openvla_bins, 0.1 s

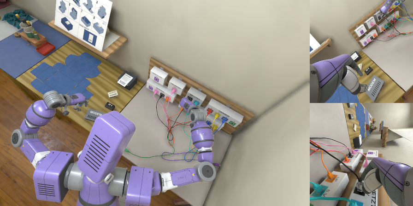R 220 -7 1215, 36 -24 90, -84 -51 20, 0, tips 18 38 123, 17 55 125, 6 45 63, -10 42 56. L -434 27 1082, -9 50 86, -66 61 -43, 15, tips 15 -25 124, 15 -68 125, 6 -43 75, -10 -40 67. Base. Camera 1251, 10 -50 -86

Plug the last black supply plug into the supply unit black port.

128 128 128 128 128 128 24 128 121 130 127 136 130 128 127 133 128 127 129 128 128 128 128 128 128 42 128 128 128 128 128 128 128 128 128 128 128 128 128 128 128
